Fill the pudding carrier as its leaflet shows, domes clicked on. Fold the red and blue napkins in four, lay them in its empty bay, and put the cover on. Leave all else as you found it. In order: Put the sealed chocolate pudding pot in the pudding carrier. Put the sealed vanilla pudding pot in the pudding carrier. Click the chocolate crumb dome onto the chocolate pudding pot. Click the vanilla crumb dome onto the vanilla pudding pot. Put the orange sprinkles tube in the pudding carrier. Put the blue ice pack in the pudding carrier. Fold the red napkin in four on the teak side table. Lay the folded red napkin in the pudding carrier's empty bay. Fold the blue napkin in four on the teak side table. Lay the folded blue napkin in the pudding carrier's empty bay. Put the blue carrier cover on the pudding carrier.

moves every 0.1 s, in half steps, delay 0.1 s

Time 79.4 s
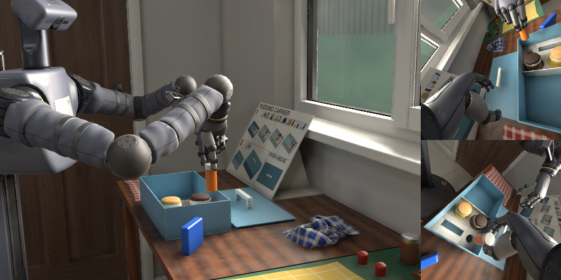C510 R497578588512598487470516594024t515526624i524566626m507565625r490542556l478542551e454555519 L496581655500600500422500563053t515487624i524420625m506419626r490460566l479461560e431556732

hold
R501504502
R499524504
R499548504498500501500
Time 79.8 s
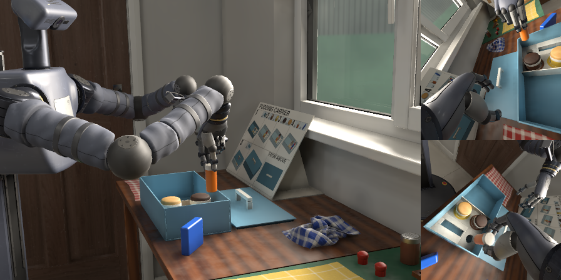C510 R497580589511599487469516594024t515526624i524566626m507565625r490542556l478542551e454556519 L496581655500600500422500563053t515487624i524420625m506419626r490460566l479461560e431556732

R499566504
R499572504498500501500
R499562504
R499548503
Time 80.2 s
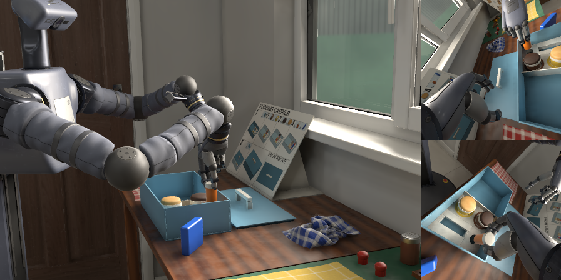C510 R497594590511598486469517594024t515526624i524566626m507565625r490542556l478542551e451563519 L496581655500600500422500563053t515487624i524420625m506419626r490460566l479461560e431556732

R500538500
R499532498
R500530500
R500528500
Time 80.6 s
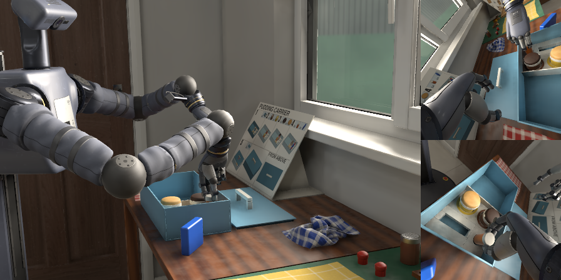C510 R497602590511598486469517594024t515526624i524566626m507565625r490542556l478542551e450566519 L496581655500600500422500563053t515487624i524420625m506419626r490460566l479461560e431556732

R500516500
hold
hold
Rt501506499i499496499m500498499
Rt500499500i500499500m500499500
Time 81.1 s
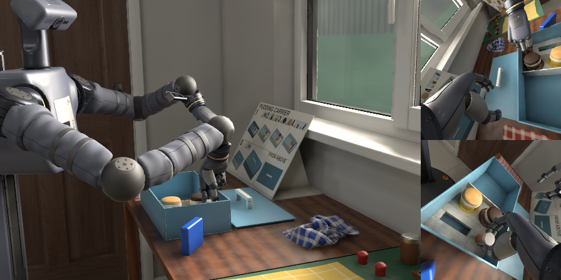C510 R497604590511598486469517594025t515525624i524565626m507565625r490542556l478542551e450567520 L496581655500600500422500563053t515487624i524420625m506419626r490460566l479461560e431556732

Rt500499500i500502500m500502500
Rt500498500i500503500m500503500
Rt500498500i500504500m500504500
Rt500498500
Rt500499500i500502500m500502500r500499502l500499501
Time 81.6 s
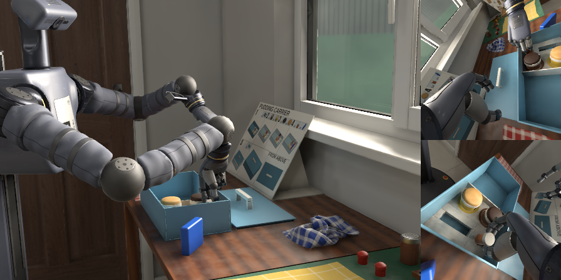C510 R497604590511598486469517594031t515522625i524569626m507568625r490542556l478542551e450567519 L496581655500600500422500563053t515487624i524420625m506419626r490460566l479461560e431556732

Rt500501500r500500504l500498504
R500484500m500501500r500499503l500499503
R500452500r500499506l501499505
R499432496500504500500t500494500i499507500m500508500
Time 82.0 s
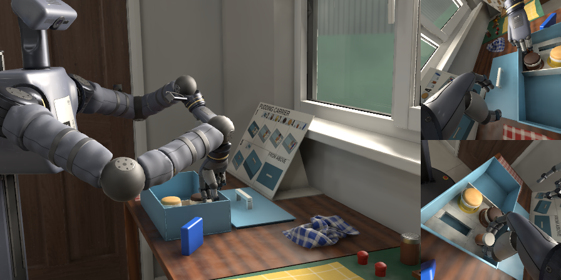C510 R497601590511598486469517594032t515523625i524570626m507570625r490541560l478540554e450566519 L496581655500600500422500563053t515487624i524420625m506419626r490460566l479461560e431556732

R497432491500510500500r500499504l500500503
R495450485502520499500r500500502l500500502
R495472485502530499500r500500502
R495492485501536497500l501500501e483498468
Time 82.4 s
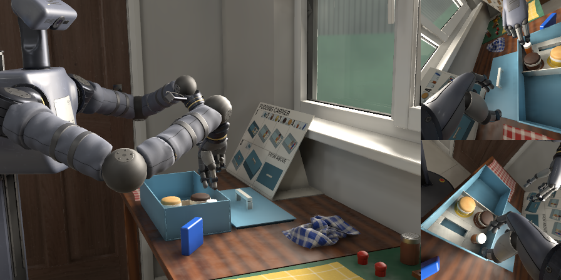C510 R496589588510598486480516597045t514517625i523577626m507578625r490540565l478540558e450562516 L496581655500600500422500563053t515487624i524420625m506419626r490460566l479461560e431556732

R494498483501536497500l501500501
R494498481503538497500
R494500481503538497500
R494500481501538497500
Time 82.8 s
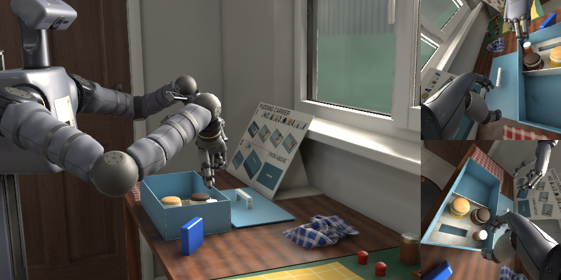C510 R495588584508599485508514599046t514517625i523577626m507578625r490540566l479540559e445563508 L496581655500600500422500563053t515487624i524420625m506419626r490460566l479461560e431556732

R493500479501536497500
R493498479503536497500
R493500479503538497500
R493500479501538497500
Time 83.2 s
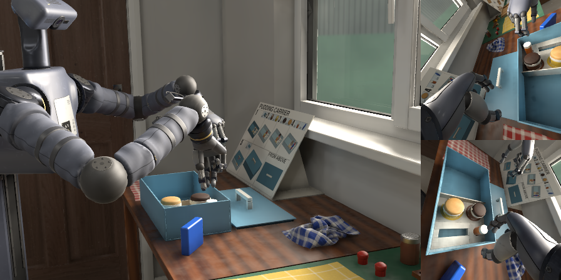C510 R493588580506599485535512593046t514517625i523577626m507578625r490540566l479540559e441564503 L496581655500600500422500563053t515487624i524420625m506419626r490460566l479461560e431556732

R494500481501538497500
R494500481501536497500
R493500479501536497500
R495500478501538497500
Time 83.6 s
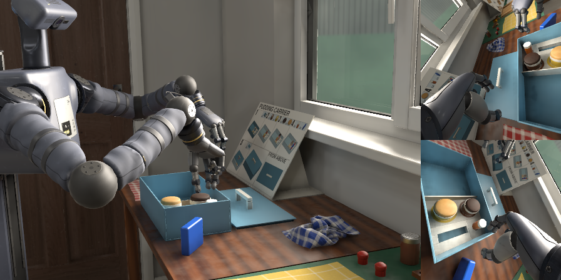C510 R492588575503599485560510580046t515517625i523577626m507578625r490540566l479540559e437565499 L496581655500600500422500563053t515487624i524420625m506419626r490460566l479461560e431556732

R495500478503538497500
R494500481503538497500
R493500479501538497500
R493500479501536497500
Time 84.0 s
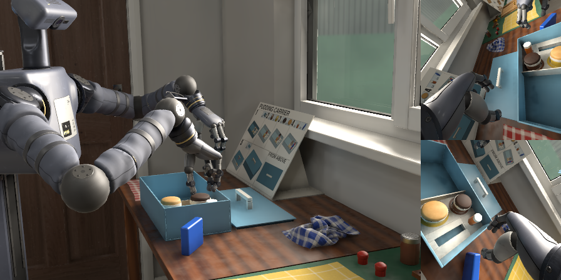C510 R491588571501599486580507559046t515517625i523577626m507578625r490540566l479540559e434566497 L496581655500600500422500563053t515487624i524420625m506419626r490460566l479461560e431556732

R494500481501536497500
R493500479501538497500
R493498479501538497500
R493500479501536497500
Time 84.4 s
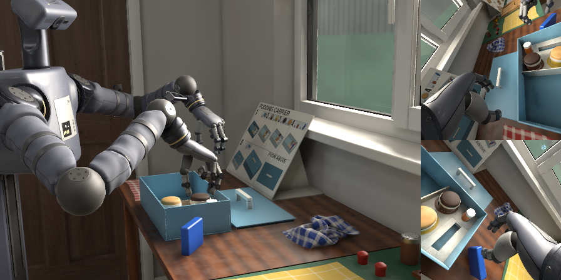C510 R489588566499599488594505535046t515517625i523577626m507578625r490540566l479540559e432567496 L496581655500600500422500563053t515487624i524420625m506419626r490460566l479461560e431556732

R494500481501536497500e499500498
R493500479502538499500
R493500479502538499500
R493500479501538497500
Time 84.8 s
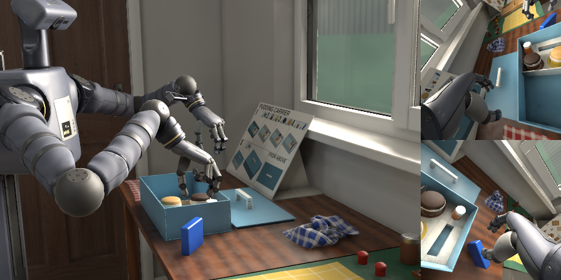C510 R488588562498599490600503507046t515517625i523577626m507578625r490540566l479540559e432567496 L496581655500600500422500563053t515487624i524420625m506419626r490460566l479461560e431556732

R494500481501536497500
R494500481501536497500
R494502483501538497500e509492501
R494506483501536497500e509478495
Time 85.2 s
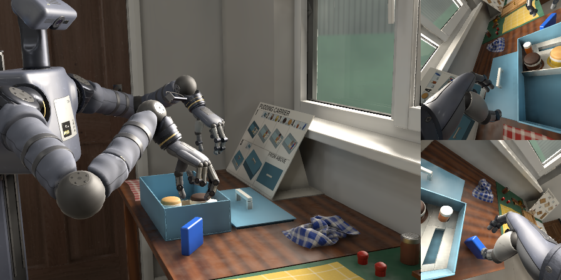C510 R486588558497600492598501480046t515517625i523577626m507578625r490540566l479540559e433568497 L496581655500600500422500563053t515487624i524420625m506419626r490460566l479461560e431556732

R494512481501534497500e506476492
R494528483501526497500e497490491
R496550487
R497550491
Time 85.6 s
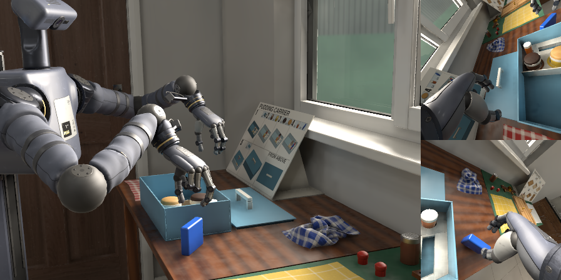C510 R485593554498600494591500459046t515517625i523577626m507578625r490540566l479540559e432566495 L496581655500600500422500563053t515487624i524420625m506419626r490460566l479461560e431556732

R497526497
R500506500
hold
hold
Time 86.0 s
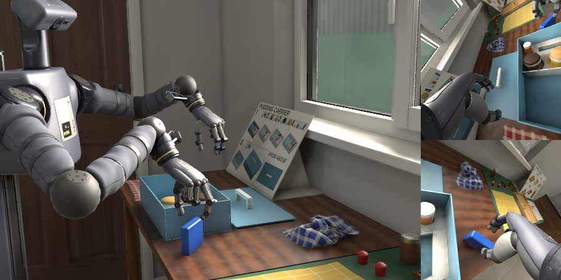C510 R485598553498600494591500459046t515517625i523577626m507578625r490540566l479540559e431567494 L496580655500600500422500563053t515487624i524420625m506419626r490460566l479461560e431556732

R497514499
R494528496
R496534495
R499532496
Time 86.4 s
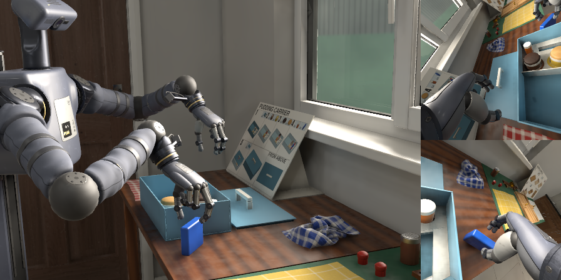C510 R484602553497600494591500459046t515517625i523577626m507578625r490540566l479540559e429569494 L496581655500600500422500563053t515487624i524420625m506419626r490460566l479461560e431556732

R499522498
hold
hold
Rt500504500i500495500m500496500
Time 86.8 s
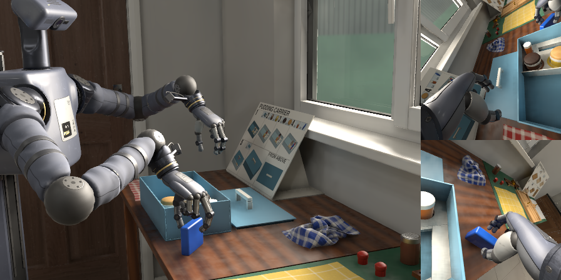C510 R484606553497600494591500459046t515517625i523577626m507578625r490540566l479540559e428570494 L496581655500600500422500563053t515487624i524420625m506419626r490460566l479461560e431556732

Rt500505500m500495500
Rt500505500i500494500m500495500
Rt500505500i500494500m500495500
Rt500504500i500494500m500495500
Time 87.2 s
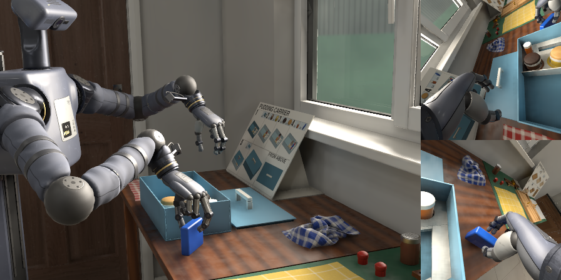C510 R484606553497600494591500459034t515522625i523570626m507572625r490540566l479540559e428570494 L496581655500600500422500563053t515487624i524420625m506419626r490460566l479461560e431556732

Rt500505500i500494500m500495500
Rt500505500i500494500m500495500
Rt500505500i500494500m500495500
Rt500505500i500494500m500495500
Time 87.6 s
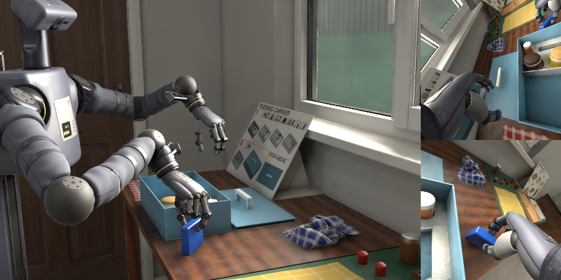C510 R484606553498600494591500459022t515528625i523563626m507565625r490540566l479540559e428570494 L496581655500600500422500563053t515487624i524420625m506419626r490460566l479461560e431556732

Rt500501500i500498500m500495500
Ri500499499m500495500
Rt501506498i500495498m500499499
Rt501513497i499493498m499497498r500500498l500500499
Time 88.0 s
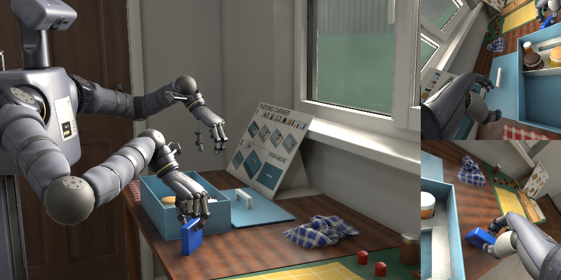C510 R484606553498600494591500459019t515527625i524561626m507562626r490540566l479540559e428570494 L496581655500600500422500563053t515487624i524420625m506419626r490460566l479461560e431556732

Rt502518495i499491498m499495497r500500497l500500497
Rm499494497
Rr500500497l501501498
Ri498491497r500500497l501501498
Rl501501498
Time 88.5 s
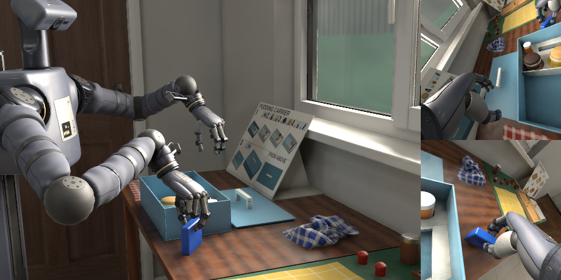C510 R484606553498600494591500459017t514529624i524561626m506562625r490540561l479541555e428570494 L496581655500600500422500563053t515487624i524420625m506419626r490460566l479461560e431556732

Rr500500497l500500498
R500494500
R500472500m500494498r500501497l500500498
R500444500
R501416502e528460501
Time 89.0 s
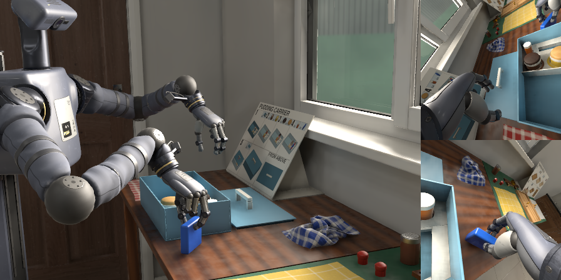C510 R484602552497600494591500459017t514529624i524561626m506562625r490541558l478541553e429568494 L496581655500600500422500563053t515487624i524420625m506419626r490460566l479461560e431556732

R499400503r500501498l500501498e535434497
R498408507500494500500e531420492
R497430509501486502500e520422489
R496458512501476502500r499502499e503442482
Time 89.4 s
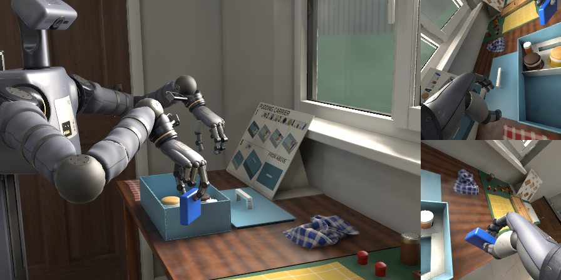C510 R484583554498600494592500462017t514529624i524561626m506562625r490542556l478542551e435553492 L496581655500600500422500563053t515487624i524420625m506419626r490460566l479461560e431556732

R496482512500468500500e487472479
R496494512500462500500e482488483
R496498514500462500500
R497498516500462500500
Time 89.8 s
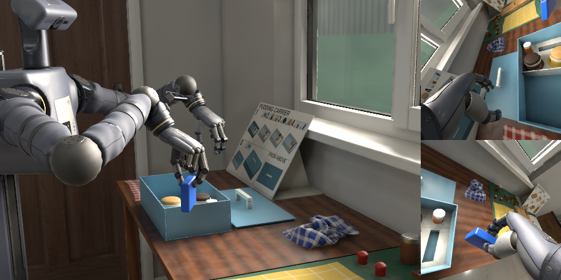C510 R483579556499600493599500486017t514529624i524561626m506562625r489543556l478542551e432549488 L496581655500600500422500563053t515487624i524420625m506419626r490460566l479461560e431556732

R497498516500462500500
R495498516500464500500
R495500516502464499500
R495500516502462499500
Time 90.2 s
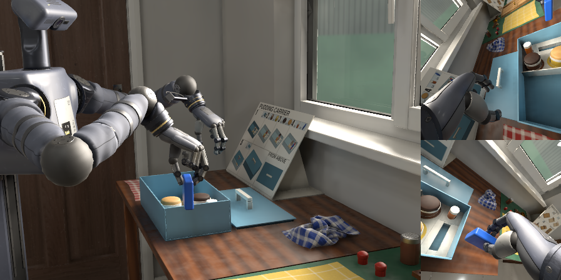C510 R482579560501600493599500513017t514529624i524561626m506562625r489543556l478542551e429549486 L496581655500600500422500563053t515487624i524420625m506419626r490460566l479461560e431556732

R497500516500462500500
R497498516500464500500
R495498516500464500500
R495498516500462500500
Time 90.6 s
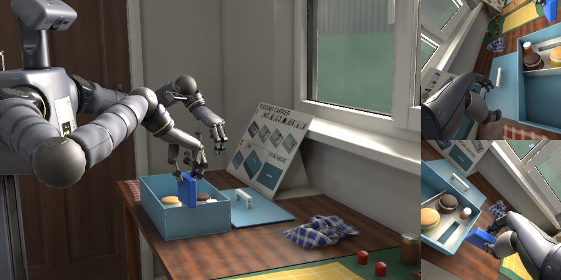C510 R482579563503600493592500540017t514529624i524561626m506562625r489543556l478542551e426549484 L496581655500600500422500563053t515487624i524420625m506419626r490460566l479461560e431556732

R495500516503462501500
R497500516503464501500
R497498516500464500500
R495498516500462500500
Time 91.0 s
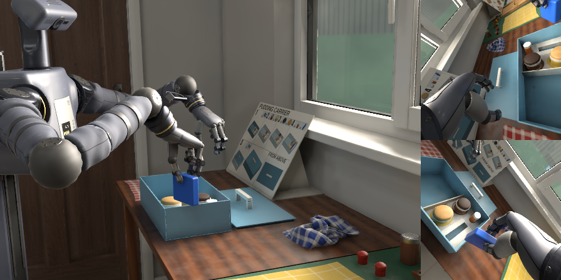C510 R481579567504600495577500564017t514529624i524561626m506562625r489543556l478542551e426549484 L496581655500600500422500563053t515487624i524420625m506419626r490460566l479461560e431556732

R495498516500462500500
R495500516500464500500
R497500516500464500500
R497500516500462500500
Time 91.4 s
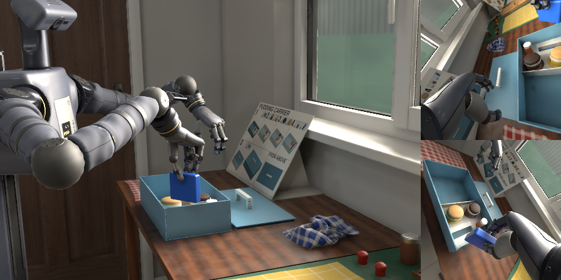C510 R480579571506600496556500583017t514529624i524561626m506562625r489543556l478542551e427550485 L496581655500600500422500563053t515487624i524420625m506419626r490460566l479461560e431556732

R495498516502462499500
R495498516502464499500
R495500516500464500500
R497500516500462500500
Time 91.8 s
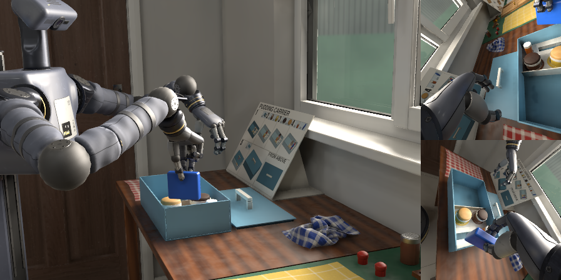C510 R479579574507600498531499595017t514529624i524561626m506562625r489543556l478542551e430551487 L496581655500600500422500563053t515487624i524420625m506419626r490460566l479461560e431556732

R497498516500462500500
R495498516500462500500
R495498516500462500500
R497500516500464500500
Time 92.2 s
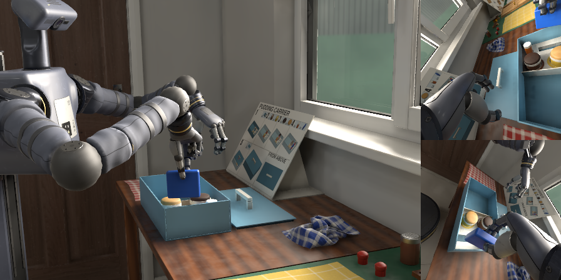C510 R478579578507600500503500600017t514529624i524561626m506562625r489543556l478542551e435553492 L496581655500600500422500563053t515487624i524420625m506419626r490460566l479461560e431556732

R497500516498464501500
R497498516498462501500
R497498516500466500500
R497498509500480500500
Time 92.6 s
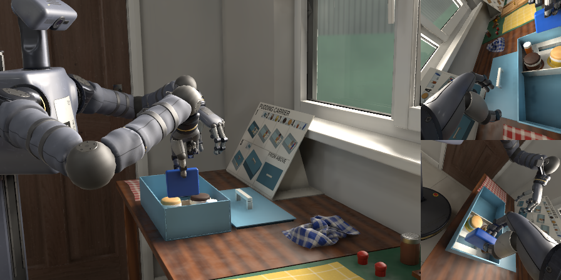C510 R478579581507600502475500597017t514529624i524561626m506562625r489543556l478542551e441554498 L496581655500600500422500563053t515487624i524420625m506419626r490460566l479461560e431556732

R497500503500492500500
hold
hold
R501518502500504500500
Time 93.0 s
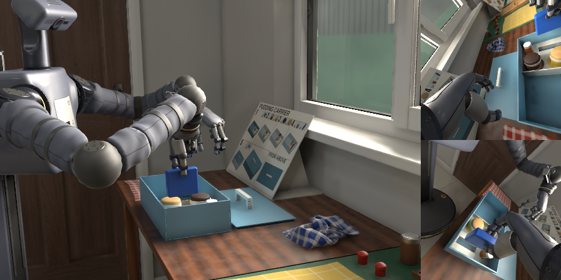C510 R477579582507600502469500595017t514529624i524561626m506562625r489543556l478542551e441554499 L496581655500600500422500563053t515487624i524420625m506419626r490460566l479461560e431556732

R499540504499506503500
R497558505499506503500
R499564504499506503500
R499560503e489520497
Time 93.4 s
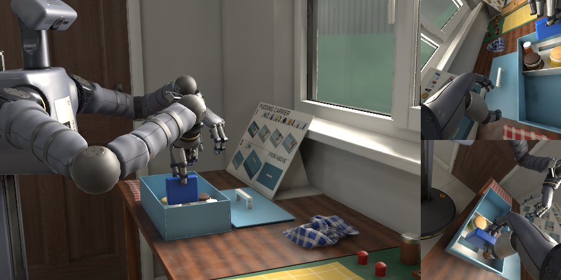C510 R477588583505600501472500596017t514529624i524561626m506562625r489543556l478542551e439559499 L496581655500600500422500563053t515487624i524420625m506419626r490460566l479461560e431556732

R498546501
R498524501
R500508500
hold
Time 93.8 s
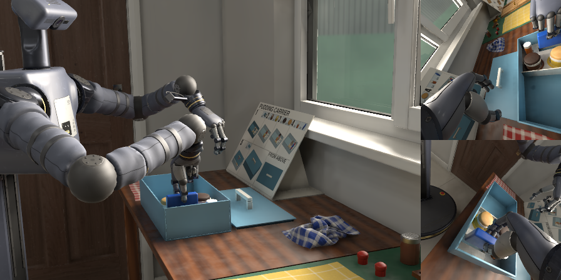C510 R477597583505600501474500596017t514529624i524561626m506562625r489543556l478542551e438561498 L496581655500600500422500563053t515487624i524420625m506419626r490460566l479461560e431556732

hold
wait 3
R498496501
hold
hold
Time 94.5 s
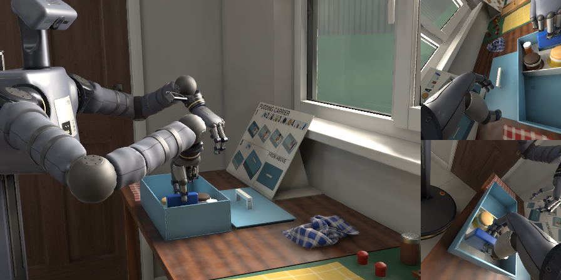C510 R477596583505600501473500596017t514529624i524561626m506562625r489543556l478542551e438561498 L496581655500600500422500563053t515487624i524420625m506419626r490460566l479461560e431556732

hold
R499508498502500499500
R499516498
R499522498
R500526500
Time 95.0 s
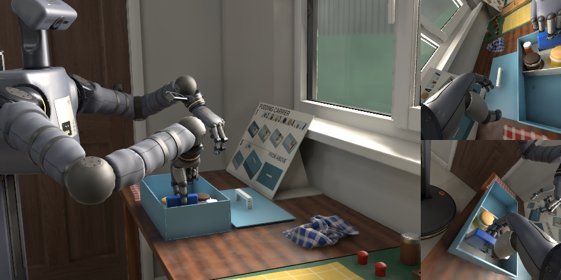C510 R477599583505600502473500596017t514529624i524561626m506562625r489543556l478542551e437562498 L496581655500600500422500563053t515487624i524420625m506419626r490460566l479461560e431556732

R500528500
R500524500
R498514501
R498504501
